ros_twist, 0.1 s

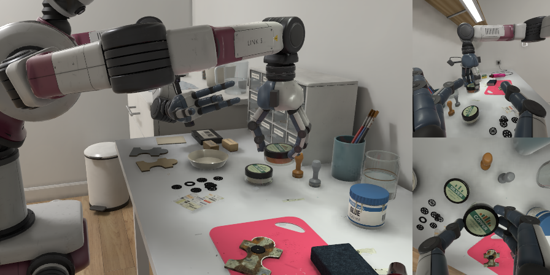R 691 -414 861, 5 0 -100, 74 -67 4, 60, tips 0 -40 145, 23 31 147, 0 38 146, -23 31 146. L 582 -227 920, 24 -94 25, -93 -29 -23, 68, tips 0 46 145, 23 -101 131, 0 -40 147, -23 -101 131. Camera 298 -1119 1128, 29 91 -30, 95 -31 0

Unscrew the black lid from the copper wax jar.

right_twist: {linear: {x: -0.101, y: 0.052, z: 0.186}, angular: {x: 0.05, y: -0.26, z: -1.18}}
right_gripper: {position: 0.046}
right_thumb: {thumb_x: 0.000, thumb_y: 0.000, thumb_z: 0.000}
right_index: {index_x: 0.000, index_y: 0.000, index_z: 0.000}
right_middle: {middle_x: 0.000, middle_y: 0.000, middle_z: 0.000}
right_ring: {ring_x: 0.000, ring_y: 0.000, ring_z: 0.000}
left_twist: {linear: {x: 0.027, y: -0.112, z: -0.029}, angular: {x: -0.03, y: -0.02, z: -0.04}}
left_gripper: {position: 0.071}
left_thumb: {thumb_x: 0.000, thumb_y: 0.104, thumb_z: 0.001}
left_index: {index_x: 0.000, index_y: -0.045, index_z: -0.044}
left_middle: {middle_x: 0.000, middle_y: -0.174, middle_z: 0.008}
left_ring: {ring_x: 0.000, ring_y: -0.045, ring_z: -0.044}
